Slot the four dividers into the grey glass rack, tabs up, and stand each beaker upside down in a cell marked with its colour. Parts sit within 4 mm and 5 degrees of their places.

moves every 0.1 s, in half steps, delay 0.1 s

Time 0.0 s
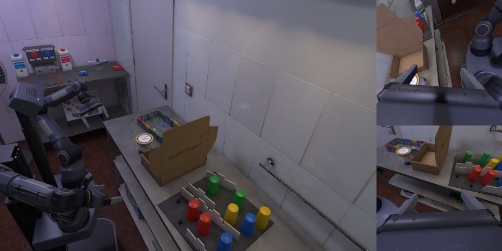C534 R430712421551557565583490445110e327681408 L383696531554566447416540464110e283694557

hold
R500496500 L500496500
R500488500e500488500 L500486500e500488500
R501474498e500472500 L500474500e500474500
R501462498e500460500 L501462498e500460500
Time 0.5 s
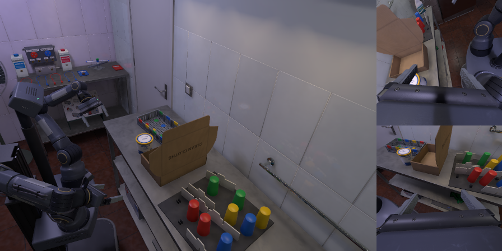C534 R430711421550557565583490445110e327680409 L383695531554565447416540464110e283693557

R500452500e500456500 L501454498e502456501
R500444500e500454500 L500444500e504450499
R502448501e502454501 L500448500e502452499
R502454501e502456501 L502452501e502454499
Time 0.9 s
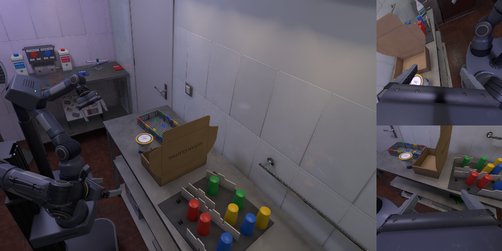C534 R430699421551557565583490445110e327671409 L383684531553566447416540464110e283684557

R500458500e500458500 L502456499e500458500
R500460500e500458500 L500460500e500460500
R500458500e500458500 L500460500e498458499
R500458500e500456500 L500458500e500458500
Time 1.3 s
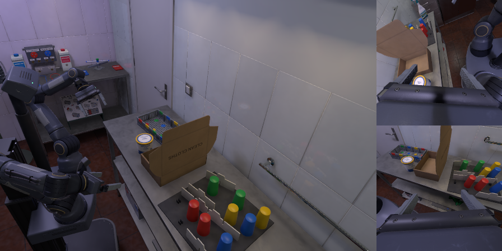C534 R430691421551557565583490445110e327662409 L383675531553566447416540464110e284675557

R500458500e501458498 L502456499e500456500
R501458498e501458498 L500458500e500458500
R501456498e500458500 L500458500e500458500
R500458500e500456500 L500458500e500458500
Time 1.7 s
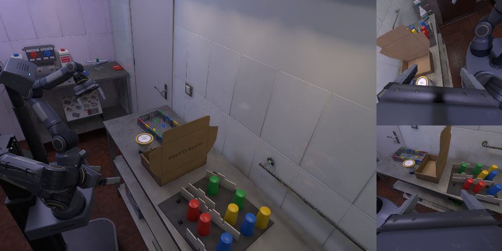C534 R430682421551557565583490445110e327654409 L383666531553566447416540464110e284666557

R502460501e500456500 L502458499e500456500
R502458501e500456500 L502458499e500456500
R500464500e500458500 L500462500e498460501
R500474500e498464499 L500474500e496468501
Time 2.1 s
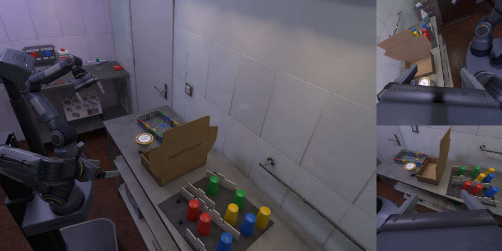C534 R430673421551557565583490445110e327644409 L383657531554566447416540464110e284657557

Re500478500 L500486500e496482501
hold
hold
L500498500
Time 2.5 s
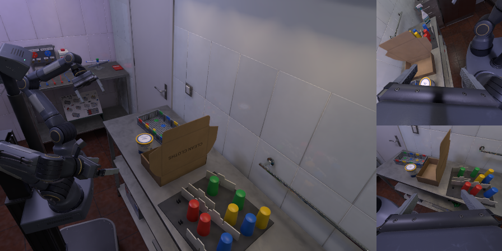C534 R430671421551557565583490445110e327640409 L383655531554565447416540464110e283653557

hold
R501498498500500500460
R511502499500502500460
R523510500500506500460
R548522498500512500460
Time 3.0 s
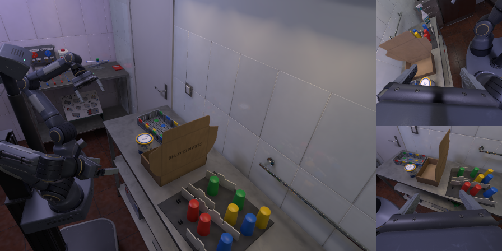C534 R431671421551557565582490444095e327639408 L383655531554565447416540464110e283653557

R573532497502520501460
R593540492504528501460
R605544489504534499460
R607544488505536495473
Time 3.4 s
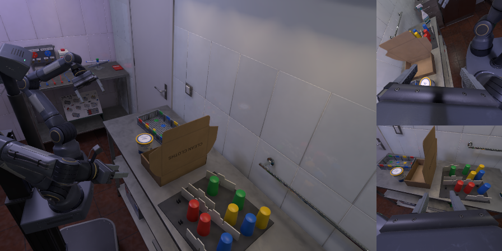C534 R447678420560556557572491431046e335636407 L383655531554565447416540464110e283653557

R605542487506538493500
R599540485506540493500
R597540487506540493500
R594540488505540495500
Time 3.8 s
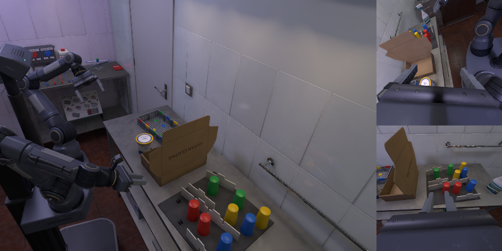C534 R466686418574552543554492416026e349632404 L383655531554566447416540464110e283653557

R591540492505540497500
R587538492503540497500
R583538493502540499500
R583538493502542501500
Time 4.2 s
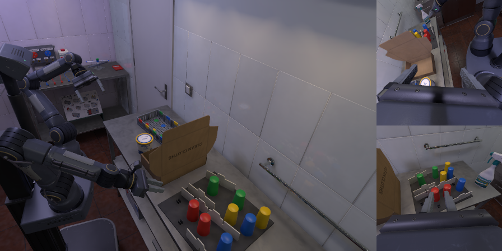C534 R487696416585549520525494403026e366631401 L383655531554566447416540464110e283653557

R580536497501540502500
R579538501501540504500
R576540502502540507500e605522510
R574540503504540509500
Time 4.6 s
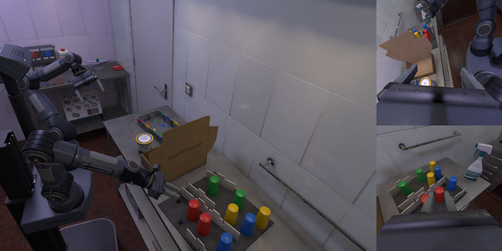C534 R504704416586551495497496400026e387633401 L383655531554566447416540464110e283653557

R572540503503538511500
R572544509503538511500
R572544511505538512500
R572546517507536512500
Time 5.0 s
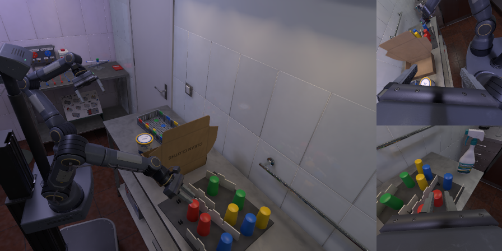C534 R519714417577559474470497405026e408640406 L383655531554566447416540464110e283653557

R573548520507536512500
R574554526508536510500
R577558531508536508500
R572556534509532506500
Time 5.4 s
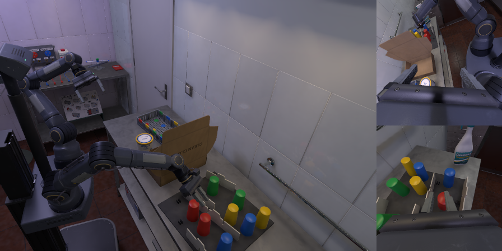C534 R535725422562567459446499416026e429654416 L383655531554566447416540464110e283653557

R564552532507528504500
R545540525504520501500
R526530517502512501500
R511510507501506498500
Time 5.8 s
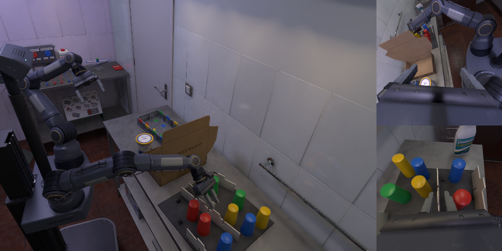C534 R546735428552571452433499426026e444675429 L384655531554566447416540464110e283653557

hold
hold
R499498498
hold
R501508496
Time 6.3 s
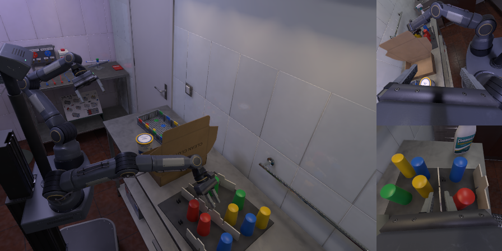C534 R548737429551571451431500428026e446678431 L383655531553566447416540464110e283653557

R504520493
R508542488
R510560486
R509558488
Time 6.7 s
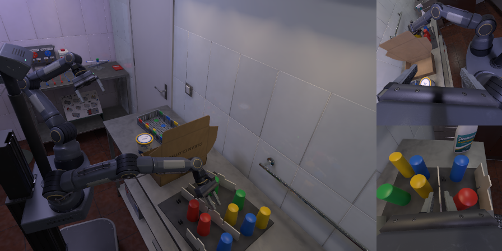C534 R549741428551571451431500428026e447681431 L383655531553566447416540464110e283653557

R506540491
R503518495
hold
R498498499
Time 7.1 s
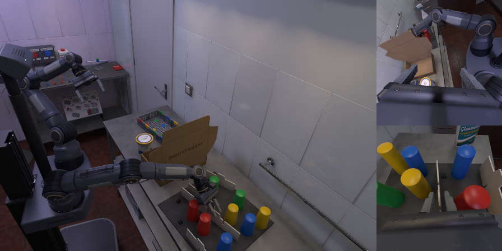C534 R551751426551571451431500428026e449687431 L383655531553566447416540464110e283653557

hold
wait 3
R496496499
hold
hold
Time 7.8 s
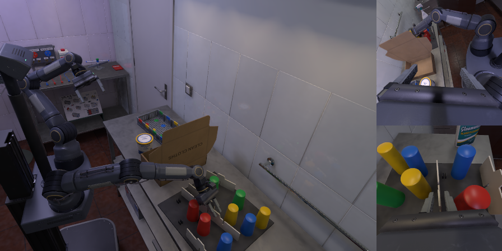C534 R551750426551571451431500428026e449687431 L383655531553566447416540464110e283653557

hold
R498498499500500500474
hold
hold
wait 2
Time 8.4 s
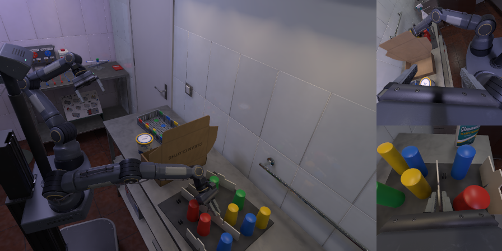C534 R551750426551571451431500428006e449687431 L383655531553566447416540464110e283653557

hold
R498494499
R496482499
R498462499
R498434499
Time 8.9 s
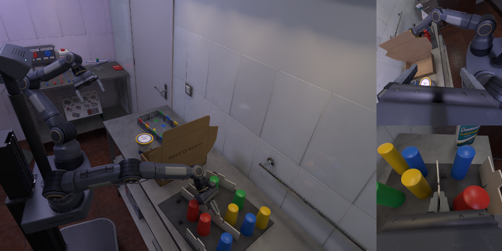C534 R551749426551571451431500428004e449686431 L383655531553566447416540464110e283653557

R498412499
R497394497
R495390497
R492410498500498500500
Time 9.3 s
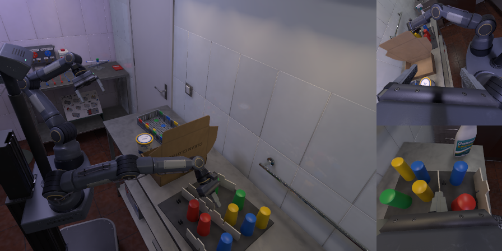C534 R551733426551571451431500428000e447680430 L383655531553566447416540464110e283653557

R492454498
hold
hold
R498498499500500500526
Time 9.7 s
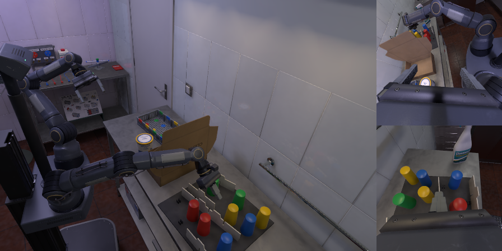C534 R550721426552571452432500427000e445676430 L383655531553566447416540464110e283653557

hold
hold
hold
hold
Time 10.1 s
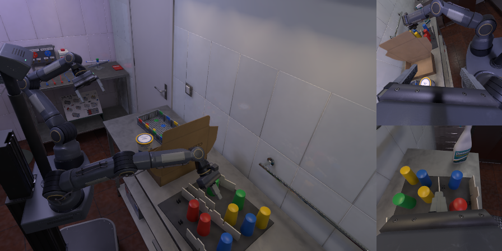C534 R550721426551571452432500427000e445676430 L383655531553566447416540464110e283653557

hold
hold
R496508501502500501500
R493522504503500503500
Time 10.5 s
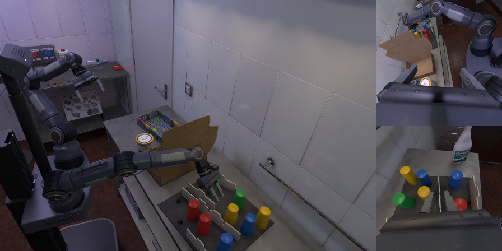C534 R550721426551571452432500427026e445676430 L383655531553566447416540464110e283653557

R489546511506500508500
R483570518511500511500
R482592520516500517500
R486604515516500517500
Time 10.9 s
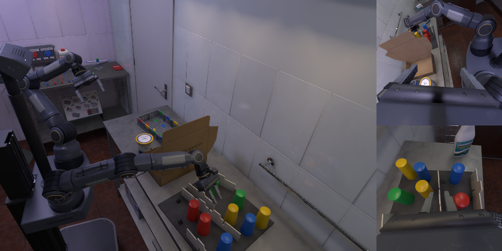C534 R548728427549574454432500427026e446678429 L383655531553566447416540464110e283653557

R495596505511502511500
R501582498507500506500
R503556495
R501536496
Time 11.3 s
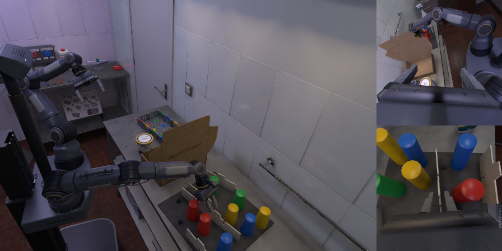C534 R546748430541583461431500427026e449688429 L383655531553566447416540464110e283653557

R501518498
R499504498
hold
hold
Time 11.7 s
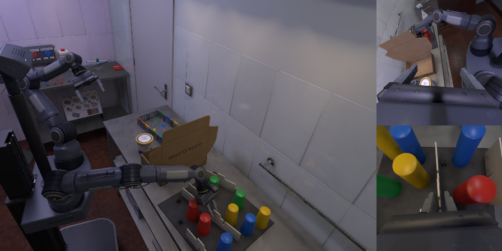C534 R547756429541583462432500427026e450691428 L383655531553566447416540464110e283653557

R498498499500500500474
hold
hold
hold
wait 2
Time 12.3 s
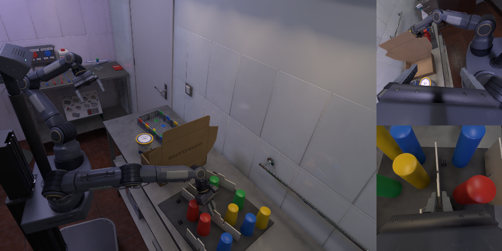C534 R547756429541583462432500427006e450691429 L383655531553566447416540464110e283653557

hold
R498488499
R498474499
R498446499
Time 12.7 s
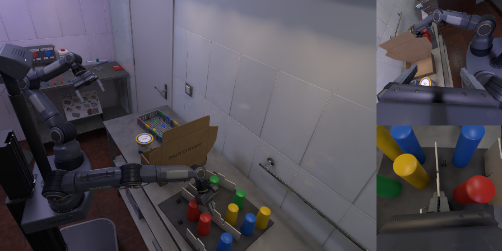C534 R547754429540583462432500427004e450691429 L383655531553566447416540464110e283653557

R498420499
R496400499
R496390499
R492388498
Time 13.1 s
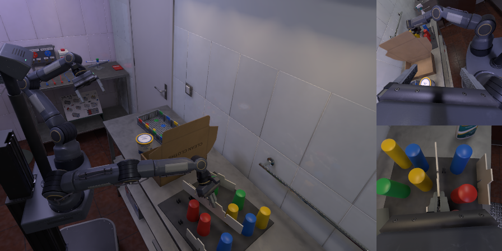C534 R547738429541583462432500427004e448685429 L383655531553566447416540464110e283653557

R488388497499498498500
R481386495497494497500
R475388491497490497500
R470388490497488497500
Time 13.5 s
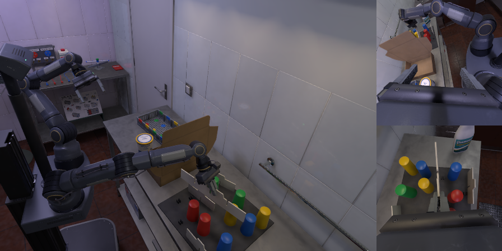C534 R545715429543582462434500425004e445677430 L383655531553566447416540464110e283653557

R466394489497486495500e459428476
R461394490497486495500e453428473
R458394489497484495500e452434472
R456396488497484495500e450442470
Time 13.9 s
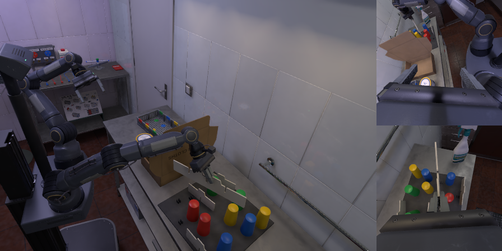C534 R539695427548580464441500420004e437662424 L383655531553566447415540464110e283653557

R452396487495484495500
R450398486495486495500
R450402486497486495500
R446398485498486493500
